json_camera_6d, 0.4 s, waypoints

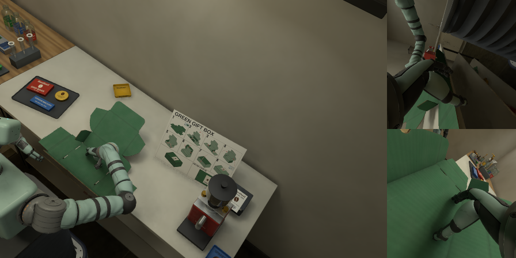R -515 159 1623, -21 59 78, -78 -59 24, 81, tips 13 -10 103, 18 90 104, 4 90 105. L -781 132 1557, 21 46 86, -79 -44 43, 67, tips 13 0 104, 18 -79 105, 3 -79 105. Base. Camera 2316, 19 -61 -77
{"right": {"position": [-0.515, 0.159, 1.623], "rotation": [-0.596, 0.555, -0.580, -0.775, -0.586, 0.236], "gripper": 0.081, "thumb": [0.013, -0.010, 0.103], "index": [0.018, 0.090, 0.104], "middle": [0.004, 0.090, 0.105]}, "left": {"position": [-0.781, 0.132, 1.557], "rotation": [-0.578, 0.770, -0.270, -0.789, -0.441, 0.428], "gripper": 0.067, "thumb": [0.013, 0.000, 0.104], "index": [0.018, -0.079, 0.105], "middle": [0.003, -0.079, 0.105]}, "base": [0.000, 0.000, 0.000]}

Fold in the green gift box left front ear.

{"right": {"position": [-0.517, 0.165, 1.631], "rotation": [-0.601, 0.545, -0.585, -0.774, -0.581, 0.253], "gripper": 0.072, "thumb": [0.013, -0.005, 0.103], "index": [0.018, 0.090, 0.104], "middle": [0.001, 0.090, 0.106]}, "left": {"position": [-0.777, 0.125, 1.568], "rotation": [-0.560, 0.823, -0.092, -0.774, -0.481, 0.412], "gripper": 0.066, "thumb": [0.013, 0.000, 0.104], "index": [0.018, -0.078, 0.105], "middle": [0.003, -0.079, 0.105]}, "base": [0.000, 0.000, 0.000]}
